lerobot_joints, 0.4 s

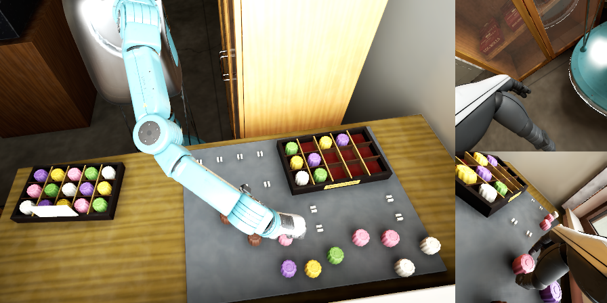R joints -17 60 41 50 87 -56 -49, 267 -763 863, 0 0 -100, 96 -28 0, 29, tips 15 16 124, 15 77 126, 6 43 74. L joints -25 22 -16 54 41 -3 -13, 40 350 493, -34 0 -94, -94 0 34, 96, tips 15 12 123, 21 -106 124, 4 -106 125. Torso joints 340. Base. Camera 78 -991 1642, 13 57 -81, 95 -31 -6
{"right_j1.pos": -17.0, "right_j2.pos": 60.1, "right_j3.pos": 40.7, "right_j4.pos": 49.6, "right_j5.pos": 87.1, "right_j6.pos": -55.6, "right_j7.pos": -48.6, "right_grip.pos": 30, "right_thumb_x.pos": 15.0, "right_thumb_y.pos": 16.2, "right_thumb_z.pos": 124.5, "right_index_x.pos": 15.2, "right_index_y.pos": 76.7, "right_index_z.pos": 125.7, "right_middle_x.pos": 6.4, "right_middle_y.pos": 43.5, "right_middle_z.pos": 73.9, "left_j1.pos": -24.7, "left_j2.pos": 22.2, "left_j3.pos": -16.1, "left_j4.pos": 53.7, "left_j5.pos": 40.6, "left_j6.pos": -3.3, "left_j7.pos": -13.4, "left_grip.pos": 100, "left_thumb_x.pos": 15.2, "left_thumb_y.pos": 12.0, "left_thumb_z.pos": 123.1, "left_index_x.pos": 21.2, "left_index_y.pos": -105.7, "left_index_z.pos": 124.2, "left_middle_x.pos": 4.1, "left_middle_y.pos": -106.2, "left_middle_z.pos": 125.3, "t1.pos": 340.1, "forward.pos": 0.0, "left.pos": 0.0, "turn_left.pos": 0.0}

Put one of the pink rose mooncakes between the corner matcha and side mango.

{"right_j1.pos": -16.8, "right_j2.pos": 60.0, "right_j3.pos": 40.5, "right_j4.pos": 49.5, "right_j5.pos": 87.1, "right_j6.pos": -55.6, "right_j7.pos": -48.7, "right_grip.pos": 20, "right_thumb_x.pos": 15.0, "right_thumb_y.pos": 22.2, "right_thumb_z.pos": 124.5, "right_index_x.pos": 15.3, "right_index_y.pos": 68.7, "right_index_z.pos": 125.7, "right_middle_x.pos": 6.4, "right_middle_y.pos": 43.5, "right_middle_z.pos": 73.8, "left_j1.pos": -24.7, "left_j2.pos": 22.2, "left_j3.pos": -16.1, "left_j4.pos": 53.7, "left_j5.pos": 40.6, "left_j6.pos": -3.3, "left_j7.pos": -13.3, "left_grip.pos": 100, "left_thumb_x.pos": 15.2, "left_thumb_y.pos": 12.0, "left_thumb_z.pos": 123.1, "left_index_x.pos": 21.2, "left_index_y.pos": -105.7, "left_index_z.pos": 124.2, "left_middle_x.pos": 4.1, "left_middle_y.pos": -106.2, "left_middle_z.pos": 125.3, "t1.pos": 340.1, "forward.pos": 0.1, "left.pos": -0.2, "turn_left.pos": 0.0}
